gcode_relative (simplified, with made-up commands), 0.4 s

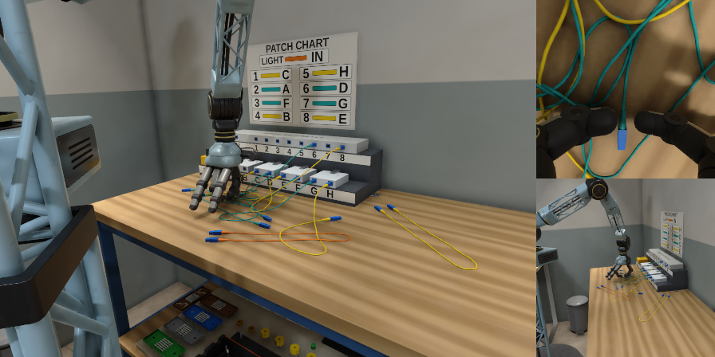R 584 -335 13, -4 4 -100, -81 59 6, 15, tips 0 -20 158, 30 125 157, 0 18 160, -30 125 157. Base. Camera -366 -271 347, 94 -19 -28, -21 -98 -4

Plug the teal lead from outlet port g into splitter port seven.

G91 G1 X-0.3 Y-0.4 Z-6.4 A0.2 B0.1 C-0.2 S2.5
M100 (thumb) 0.0 4.1 0.0
M100 (middle) 0.0 -4.7 0.0
